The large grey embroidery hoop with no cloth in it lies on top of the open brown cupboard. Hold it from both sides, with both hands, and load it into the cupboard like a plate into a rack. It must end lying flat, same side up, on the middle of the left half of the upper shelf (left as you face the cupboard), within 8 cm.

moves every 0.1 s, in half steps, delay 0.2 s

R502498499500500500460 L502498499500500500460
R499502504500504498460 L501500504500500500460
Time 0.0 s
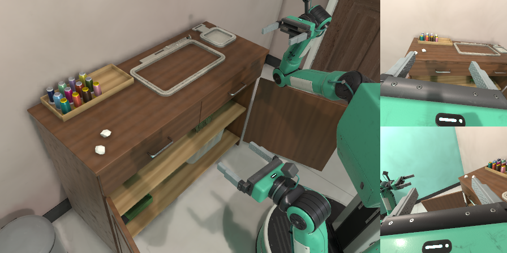C545 R582623485418507443444514582110e629707549 L539650375435507575576504565110e606730308

R492508515501508496460 L497506514500500500460
R482514529501514494472 L489512526498500500461
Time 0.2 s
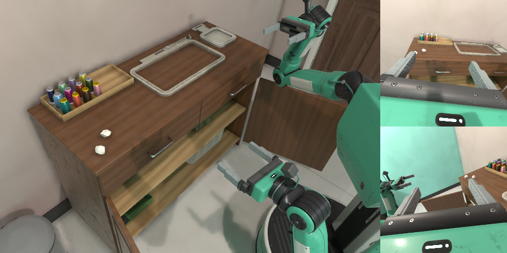C545 R582623485418507443444514582087e629707549 L539650375435508575576504565098e606730308

R475520541502518492500 L484516537499498498500
R468528552502524490500 L481520549499498498500
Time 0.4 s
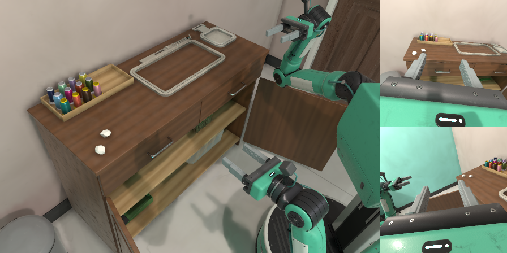C545 R581625488416509446448514584049e630707549 L538652377435508575576504565059e606730309

R464536563503530488500 L479524559497498497500
R461542573503532486500 L476526564497498495500
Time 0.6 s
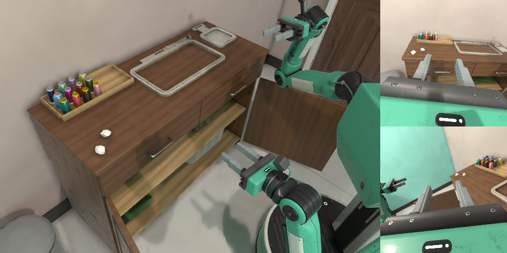C545 R577627493413512453455516588048e631708549 L536654382434509575575503566048e605730311

R460542577504532484500 L475526566497498495500
R460544579504534483500 L475526566497498497500
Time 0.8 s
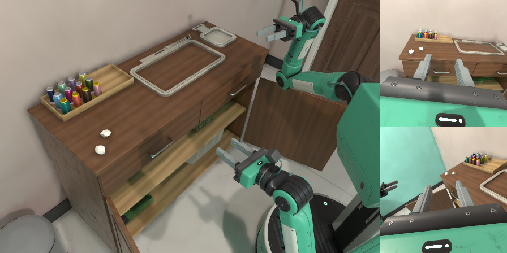C545 R573632500408516463466517592048e634710549 L533657389434511574575504566048e603731315

R461546581504534484500 L476524564497498497500e489502553
R461546583504532484500 L476524564497498495500e488502555
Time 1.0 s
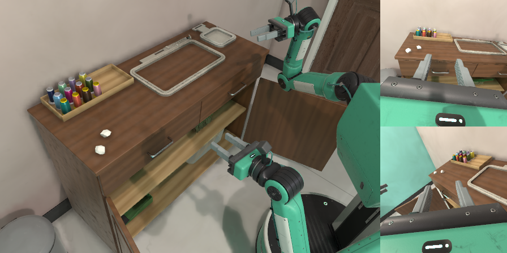C545 R568637509406522474478517596048e637712549 L530660396434513574574503567048e602731320

R462548585504532484500 L475524566497498495500
R464548586504532484500 L475522566497498497500
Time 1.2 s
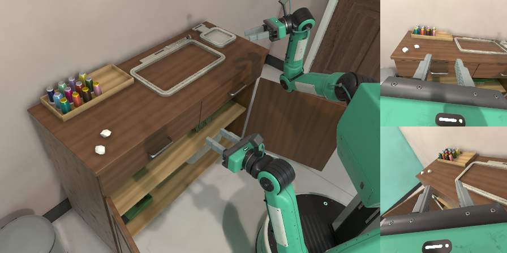C545 R564642518405528486491517598048e639713549 L527663403433515573574503567048e601731326

R464548586503530486500 L475522566497498497500
R464548586503528486500 L475522566497498495500
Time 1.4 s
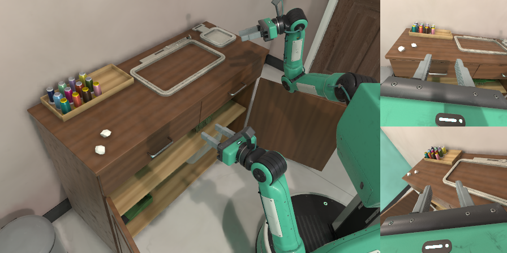C545 R559647528406534497503516599048e642714549 L524666411433517572574502568048e599731331

R466548586503528488500 L475522566495498495500
R466548586503526488500 L478522564495498495500
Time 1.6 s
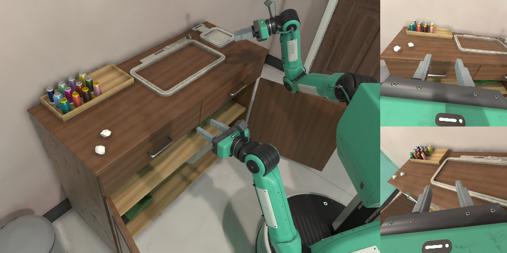C545 R555653537408539507514515598048e644714549 L521668418433519572573502568048e598731336

R466548586501524488500 L478522564497498495500
R468548585502524490500 L477522566497498495500
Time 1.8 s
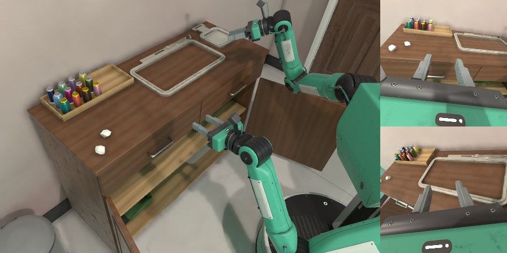C545 R551658547411543517525514596048e646715549 L518671426433522571573502568048e597729341

R469548583502522490500 L475522566497498495500e494486556
R469548583502522490500 L477522566495496495500e487476542
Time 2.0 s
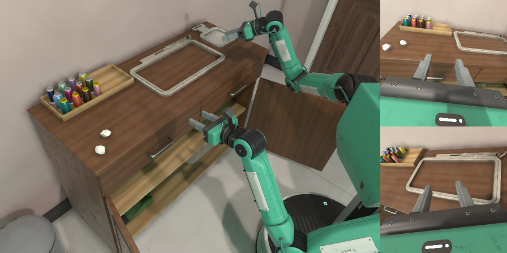C545 R547664556415547524534512593048e647714550 L515674433433524570572501569048e596728346

R468548585502520490500 L477522566495496497500e471462515
R467548582502518492500 L475522566495498497500e463452501
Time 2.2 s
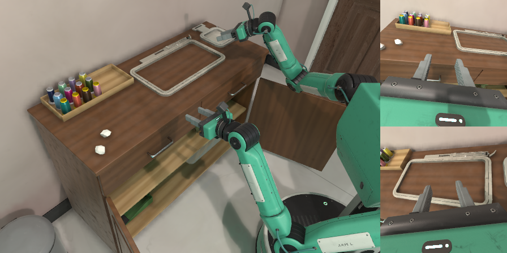C545 R544669565419550531541510590048e648714550 L512677440433526569572501570048e595727352

R467546582502516492500 L476526564495498495500e460446502
R469546583502516492500 L478526564496498493500e463442509
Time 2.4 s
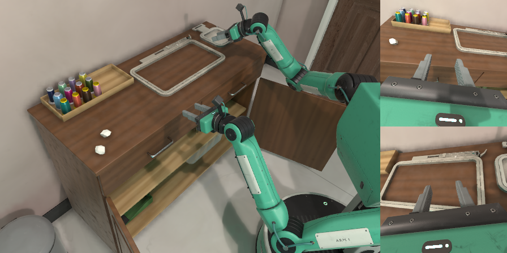C545 R540675575424553537548508587048e648713551 L510679448432529567571502571048e592723354

R469546583501514494500 L478528564496498493500e464438514
R467544582503514495500 L476530564496498493500e466436520
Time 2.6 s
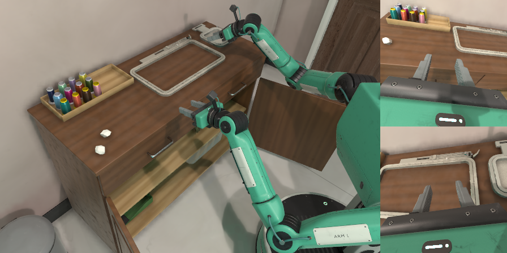C545 R536680584428555542553506584048e647711551 L507682455432532566570501571048e588717354

R467544582503512495500 L474532562494496492500e470434528
R467544580501510496500 L475536558494496492500e475434533
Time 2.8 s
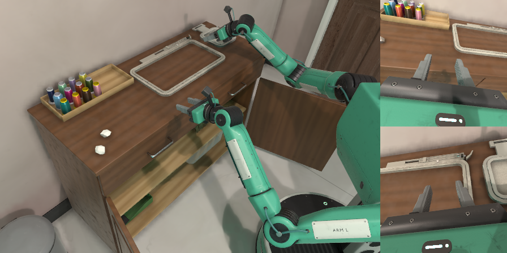C545 R533686593431557546558504581048e646710552 L504686462432535565570501572048e584711356

R467544582501510496500 L478542554494498492500e479434536
R471538575503508497500 L479544542492498492500e485442535
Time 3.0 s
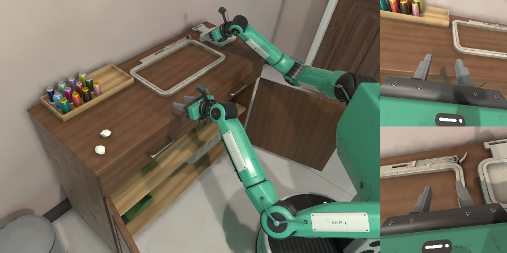C545 R529691602435558549561502579048e643707553 L500690469432538563568500573048e581704359

R477532560502504499500 L482540531494496492500e491452535
R482522545500504500500 L487534519496496493500e495462528
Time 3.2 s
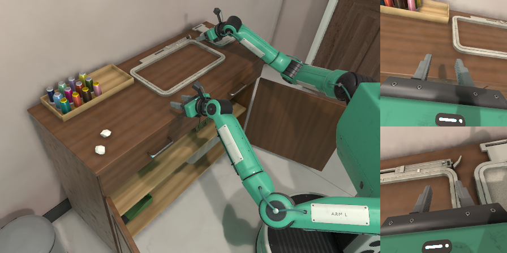C545 R525697611438559551564501577048e640705553 L498695475433542561568500574048e579697362

R488514532 L493524511497498495500e499478520
R492506516 L497514503e499488514
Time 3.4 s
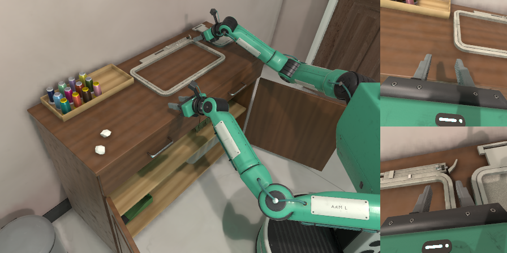C545 R523700618439560552565500576048e636703553 L495699478433545559566500575048e578692366

R497500503502500500500 L500504500498500500500
hold
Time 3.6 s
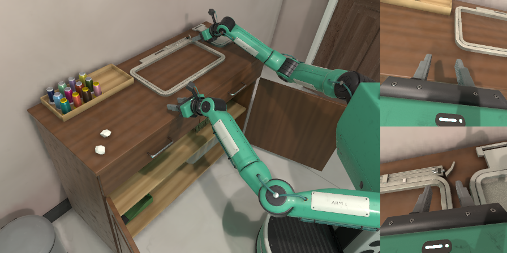C545 R522702621440560553566500575048e634702553 L494702479434547558566500575048e578689367

hold
hold
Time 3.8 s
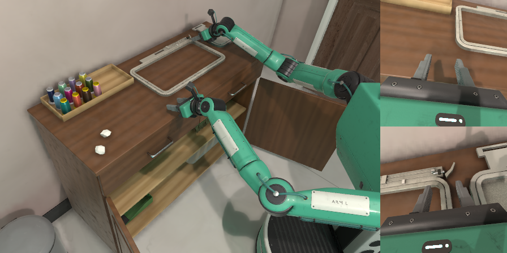C545 R521702621440560553566500575048e633702553 L494702479434547558566500575048e577689368

R502496499
hold
R505492497 L505496497
L505494497
hold
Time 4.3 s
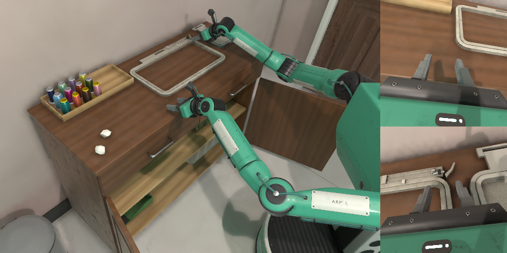C545 R521702621440559553566500575048e633702553 L494702479434547558566500575048e577689368

hold
hold
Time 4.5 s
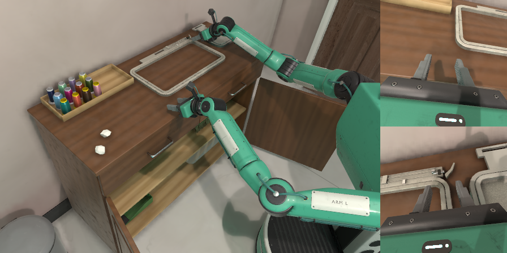C545 R522702621440559553566500575048e634702553 L495702479434547558566500575048e577689368

R502498499
R503502497
R503508497
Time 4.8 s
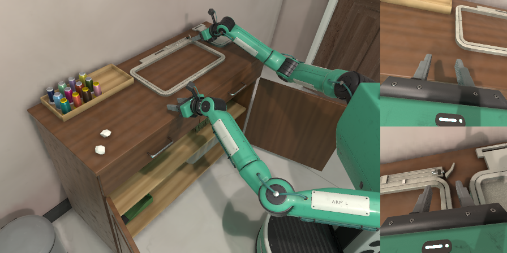C545 R521702621440559553566500575048e634702553 L495702479434547558566500575048e577689368

R503508497
R503508497
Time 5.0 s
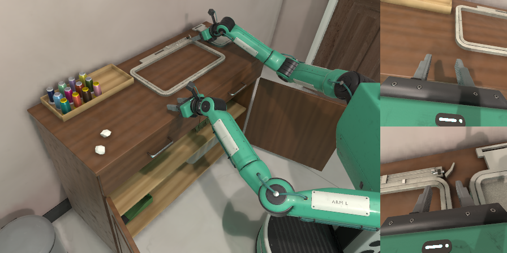C545 R522702621440559553566500575048e634703553 L495702479434547558566500575048e577689368

R503508497
R503508497500502500500
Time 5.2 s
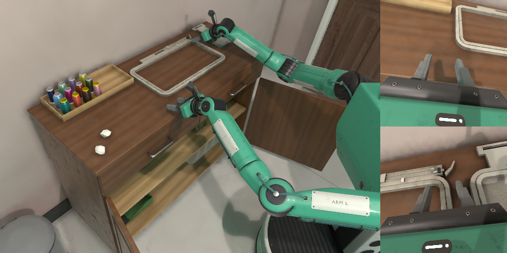C545 R522704621440559553566500575048e634703553 L495702479434547558566500575048e577689368

R505508497
R503508497
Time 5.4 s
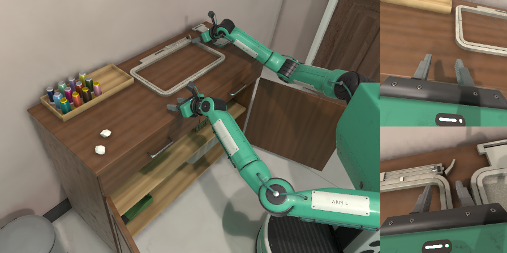C545 R522705620440559553566500575048e634704553 L495702479434547558566500575048e577689368

R502508499
R502508499
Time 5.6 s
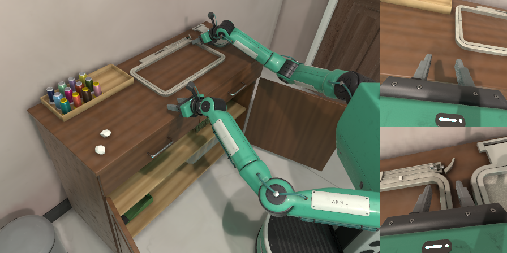C545 R522706620440560554567500575048e635704552 L495702479434547558566500575048e577689368

R502508499
R503508497
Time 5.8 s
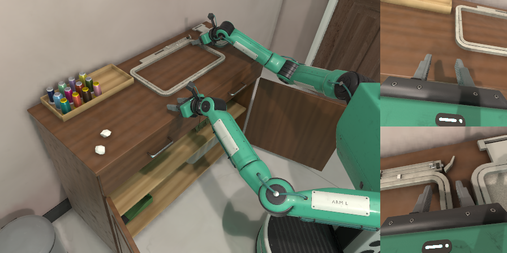C545 R522707620440560554567500575048e635705552 L495702479434547558566500575048e577689368

R503508497
R502496499
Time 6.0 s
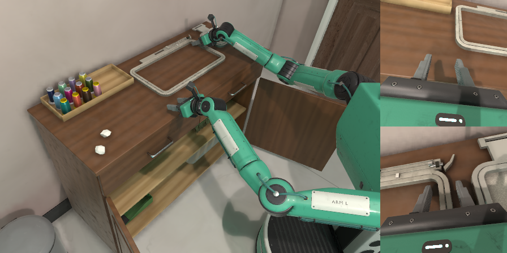C545 R522709620440559554567500575048e635705552 L495702479434547558566500575048e577689368

hold
hold
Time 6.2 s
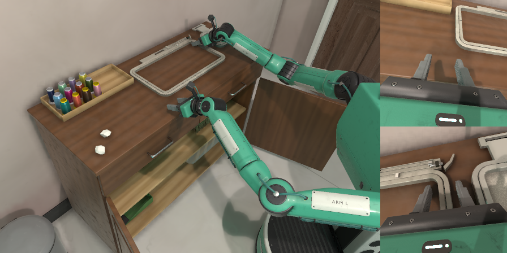C545 R522709620440559554567500574048e635706552 L495702479434547558566500575048e577688368

hold
hold
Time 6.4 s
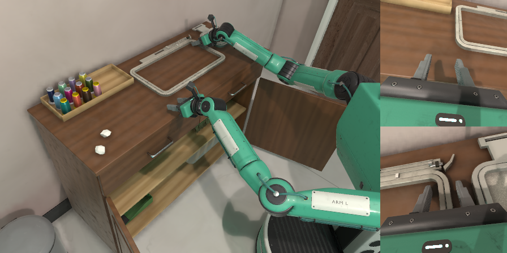C545 R522709620440559554567500575048e635705552 L495702479434547558566500575048e577689368

hold
R503496497500500500460
R503496497500500500460
R502496499500500500460
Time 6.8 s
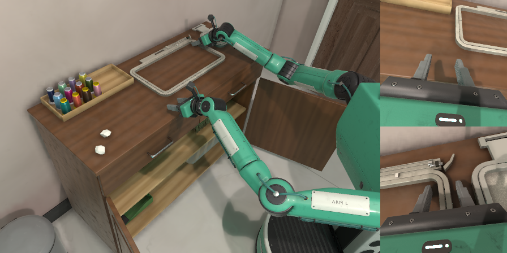C545 R522709620440559554567500575048e635705552 L495702479434547558566500575048e577689368

R502496499500500500477
hold
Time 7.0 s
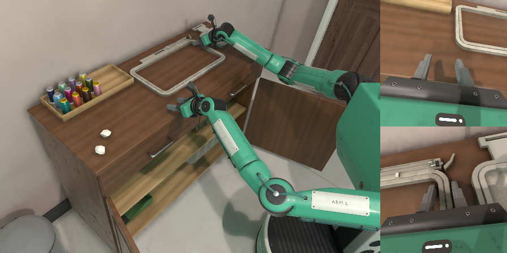C545 R522709620440560554567500575023e635705552 L495702479434547558566500575048e577689368

hold
R511496490
R521496481 L501498496e496486501
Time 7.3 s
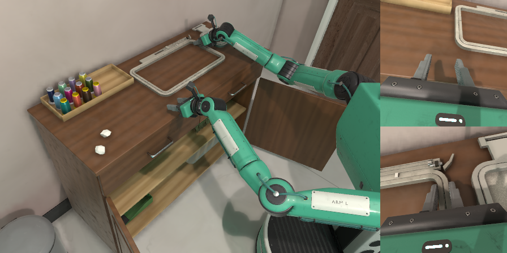C545 R522709620440560554567500575023e635705552 L495702479434547558566500575048e577689368

R534496469 Le494482499
R543496459 L500496494
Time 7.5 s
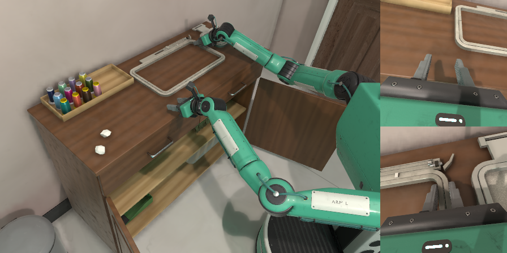C545 R522709620440560554567500574023e636706552 L494702479434547558566500575048e577689368

R548496448 L500496492
R552496441 L498496491500498500500
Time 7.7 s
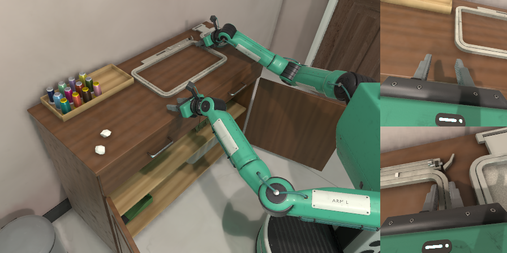C545 R526709617441560554567500574023e640707552 L494702479434547558566500575048e577687367

R552496435 L496498491e497490503
R549496430 L498498491e498492500
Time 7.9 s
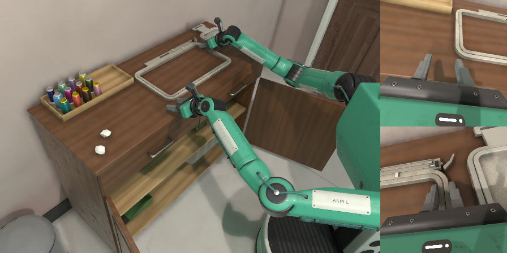C545 R531709612441559554567500574023e646710552 L494702478434547558566500575048e576686366

R537496425 L497498489
R524496421 L497498489500498500500
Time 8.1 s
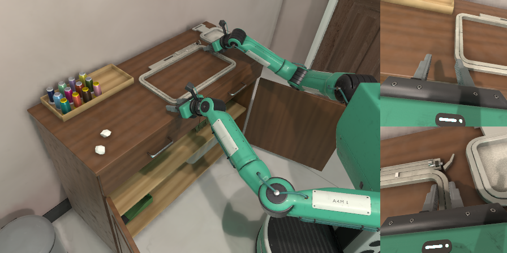C545 R536709605440559554567500574023e651714551 L493702478433547557565500576048e576686366

R505496429 L495498488
R492498440 L496496491
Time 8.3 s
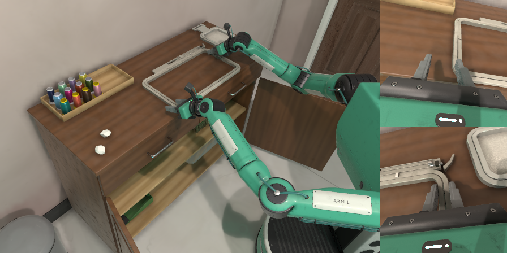C545 R540709597441559554567500574023e655717549 L493702476433547557565500576048e576685365

R486496457 L498496493
R486496472
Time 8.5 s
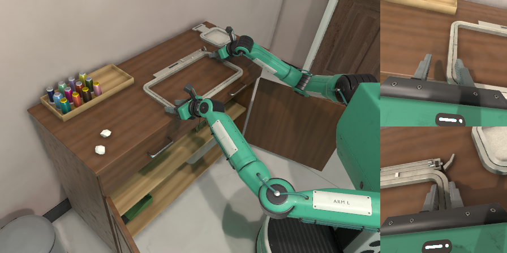C545 R541709589441559554567500574023e656719548 L492702475433547557565500576048e576685365

R491496485 L501498496
hold
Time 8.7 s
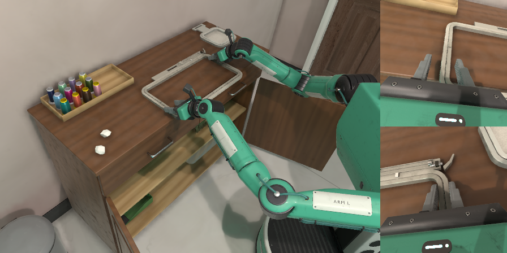C545 R540709585441559554567500574023e655720547 L492702475433547557565500576048e576685364

hold
hold
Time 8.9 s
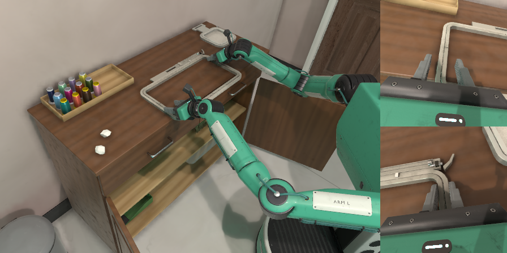C545 R538709583440560554567500574023e654720547 L491702475433547557565500576048e576685364

L502500499
L502504499
L504508499
